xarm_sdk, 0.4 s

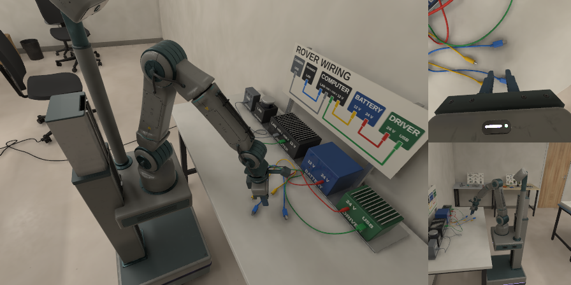R 389 -300 872, 29 -20 -93, -55 -83 0, 26. Base. Camera 21 -631 1540, 31 67 -67, 92 -38 4
arm.set_servo_cartesian([389.1, -299.8, 871.5, 179.9, -20.8, -33.6])
arm.set_gripper_position(199)
base.move(0.0, 0.0, 0.0)

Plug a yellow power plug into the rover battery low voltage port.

arm.set_servo_cartesian([412.4, -289.5, 870.5, 179.8, -20.7, -65.1])
